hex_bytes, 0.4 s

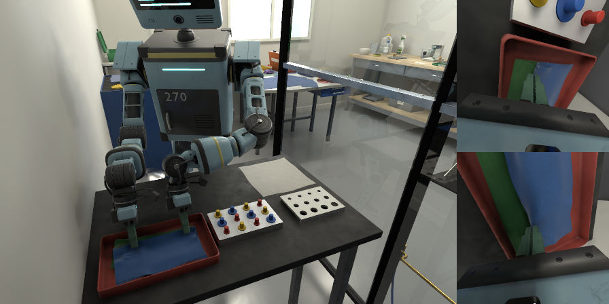R -293 599 592, 12 93 -33, 32 -36 -88, 2. L -145 598 647, 13 94 -33, 34 -35 -87, 2. Base. Camera 629, -1 45 89, 100 2 0

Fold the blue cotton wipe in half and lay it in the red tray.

8027C77F78328007FEF918067CC7F48328007FEF90800800800
